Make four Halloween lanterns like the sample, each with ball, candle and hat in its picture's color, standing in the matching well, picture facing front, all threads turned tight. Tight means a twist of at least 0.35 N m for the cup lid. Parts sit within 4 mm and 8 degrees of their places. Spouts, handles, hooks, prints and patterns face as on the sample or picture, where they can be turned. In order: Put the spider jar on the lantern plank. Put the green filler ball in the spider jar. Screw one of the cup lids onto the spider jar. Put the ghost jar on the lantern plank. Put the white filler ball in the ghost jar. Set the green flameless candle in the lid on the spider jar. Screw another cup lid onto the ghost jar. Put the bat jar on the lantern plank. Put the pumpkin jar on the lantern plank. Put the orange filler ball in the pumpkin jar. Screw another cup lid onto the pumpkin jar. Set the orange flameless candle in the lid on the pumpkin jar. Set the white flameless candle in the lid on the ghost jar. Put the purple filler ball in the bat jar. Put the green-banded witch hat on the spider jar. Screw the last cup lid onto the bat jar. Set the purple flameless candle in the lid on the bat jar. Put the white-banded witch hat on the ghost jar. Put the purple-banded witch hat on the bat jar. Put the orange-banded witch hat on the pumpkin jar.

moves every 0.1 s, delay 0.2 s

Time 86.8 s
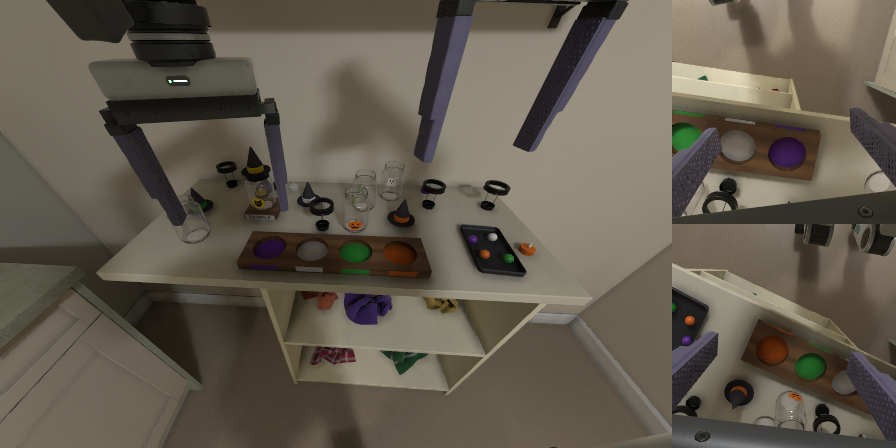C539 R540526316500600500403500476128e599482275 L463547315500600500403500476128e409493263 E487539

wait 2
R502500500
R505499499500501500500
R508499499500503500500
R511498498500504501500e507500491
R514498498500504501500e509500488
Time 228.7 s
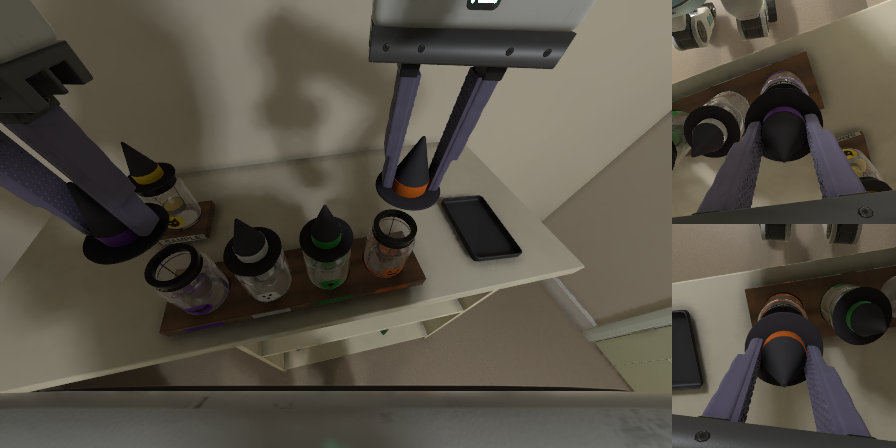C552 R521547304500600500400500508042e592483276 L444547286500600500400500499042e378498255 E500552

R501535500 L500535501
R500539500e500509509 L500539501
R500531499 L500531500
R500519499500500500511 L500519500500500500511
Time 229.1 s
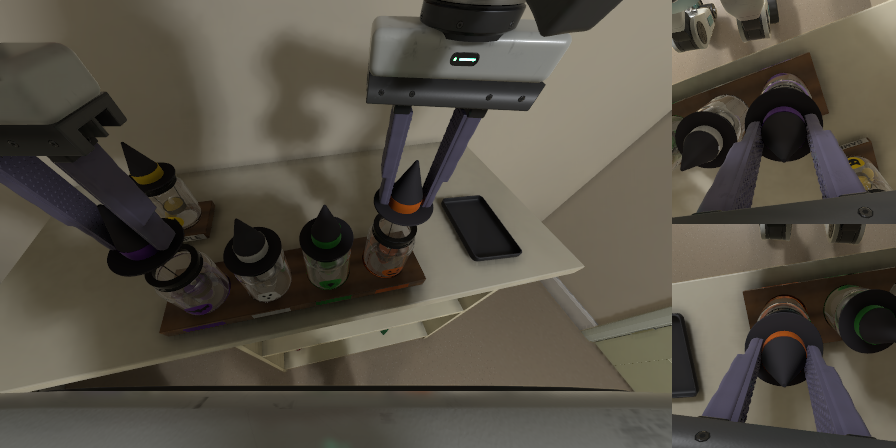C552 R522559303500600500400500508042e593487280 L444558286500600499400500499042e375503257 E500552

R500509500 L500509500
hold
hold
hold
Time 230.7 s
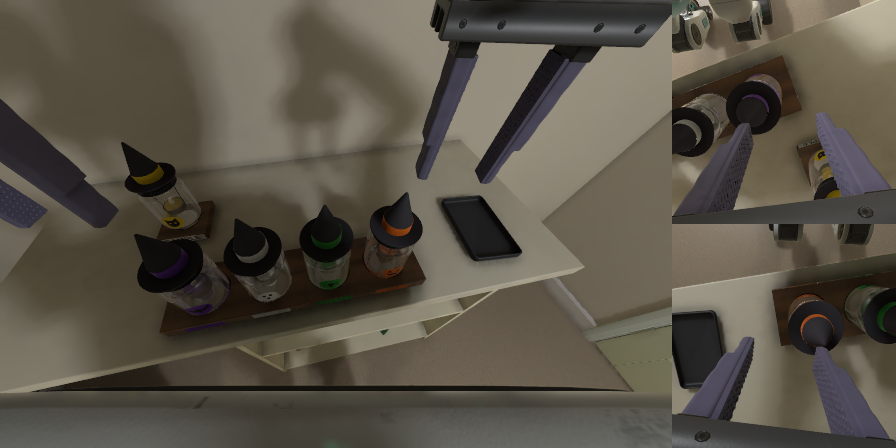C552 R539543304499600501400499509081e607488268 L427543286501600500400501499085e369509246 E500552

R515500500500500499500 L484501500e497501489
hold
hold
L500501501
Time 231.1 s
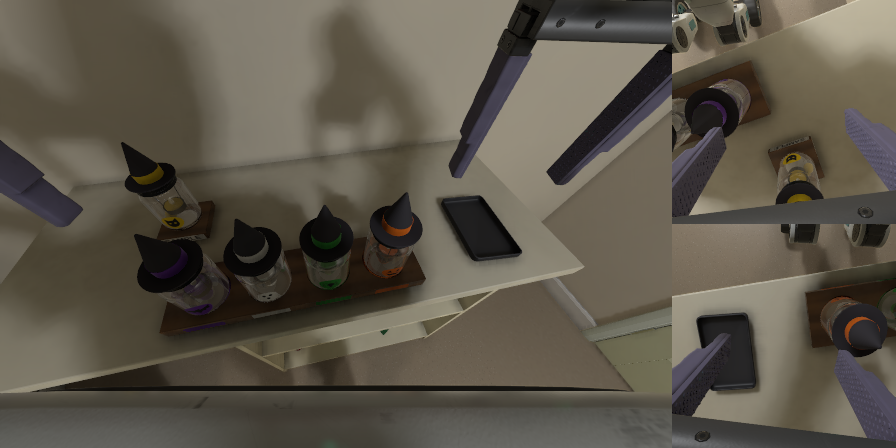C552 R549543303500600500400500508125e612491265 L417543285501600500400501500128e367511241 E500552

hold
L500500500
hold
hold
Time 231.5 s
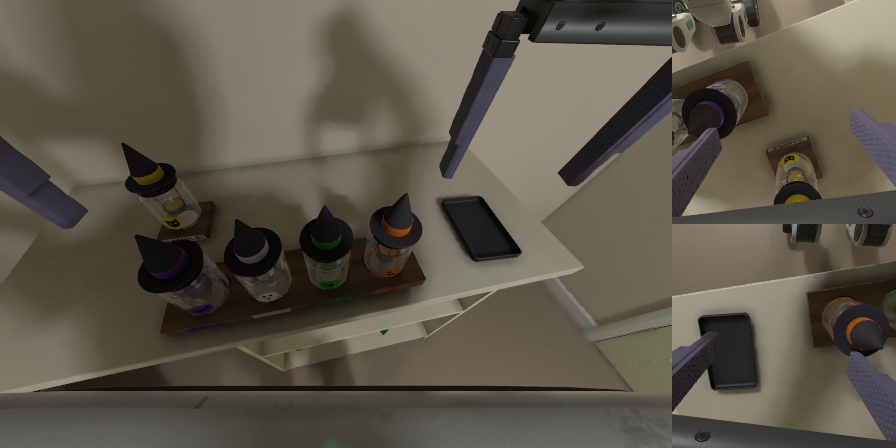C552 R549544303500600500400500509128e612491265 L417544285501600500400501500128e367511241 E500552

hold
hold
hold
hold
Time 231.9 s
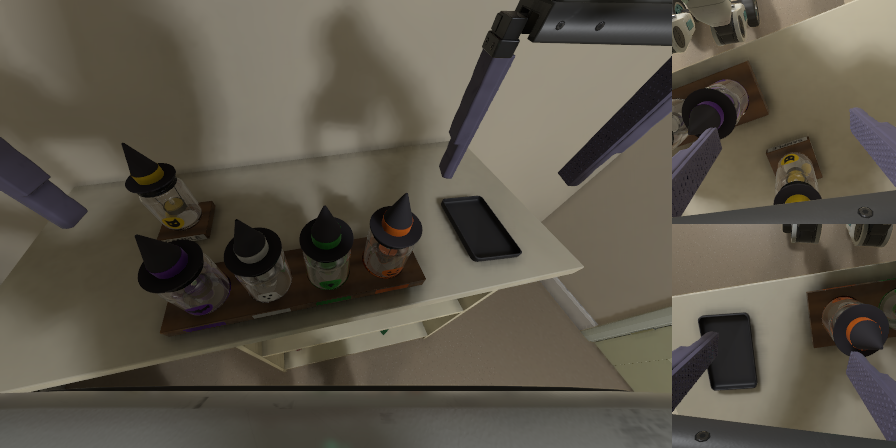C552 R549544303500600500400500509128e612491265 L417544285501600500400501500128e367511241 E500552

hold
hold
hold
hold
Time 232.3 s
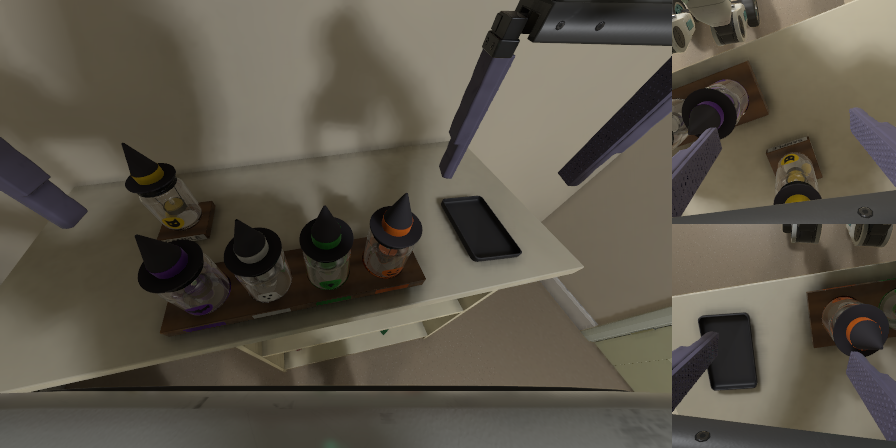C552 R549544303500600500400500509128e612491265 L417544285501600500400501500128e367511241 E500552

done
